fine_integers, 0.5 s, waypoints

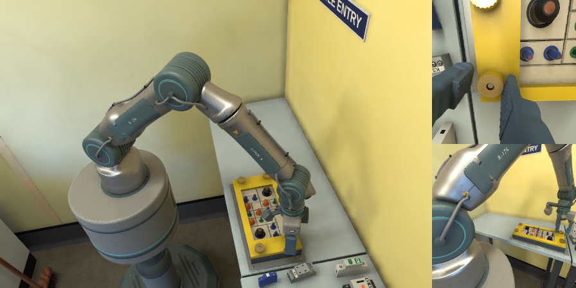R 410 -445 60, 0 -1 -100, 60 80 0, 38. Base. Camera 40 -889 973, 27 69 -67, 89 -45 -11
40951,-44469,5992,10005,29750,-80,3821,0,0,0

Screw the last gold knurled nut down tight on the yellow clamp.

40748,-44665,5896,9992,29756,57,21,23,5,1
